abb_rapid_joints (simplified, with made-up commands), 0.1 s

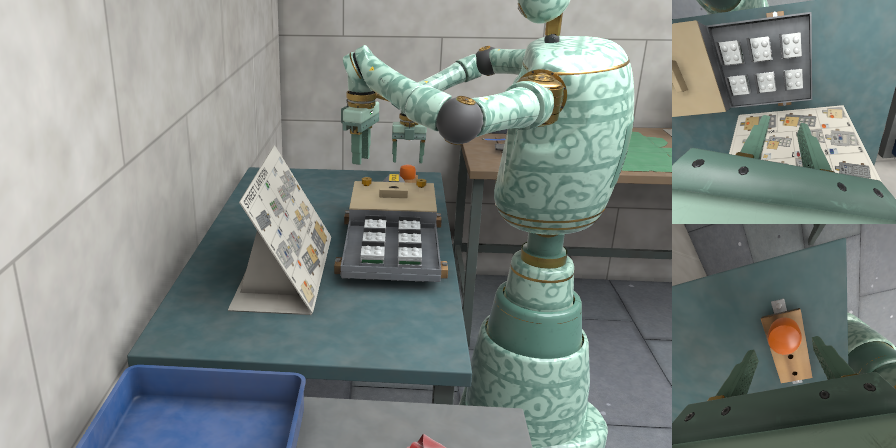R joints 87 50 -105 93 -120 82 -84, 481 -293 84, 1 1 -100, -97 -26 -1, 76. L joints 97 72 -78 105 142 -130 -103, 421 397 302, 0 0 -100, 7 100 0, 40. Torso joints 399. Base. Camera -67 1894 792, 32 -86 -39, -94 -35 0
T_ROB_R: MoveAbsJ [87.0,50.0,-104.5,92.9,-119.8,82.5,-84.3], v10, fine, tool0;
T_ROB_R: g_MoveTo 76.0;
T_ROB_L: MoveAbsJ [97.2,71.7,-78.5,104.8,141.8,-130.1,-103.1], v10, fine, tool0;
T_ROB_L: g_MoveTo 39.9;
Set_torso [399.0];
Set_base [0.0,0.0,0.0];

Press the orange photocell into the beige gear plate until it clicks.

T_ROB_R: MoveAbsJ [85.2,49.6,-104.6,91.6,-120.0,80.7,-84.1], v80, fine, tool0;
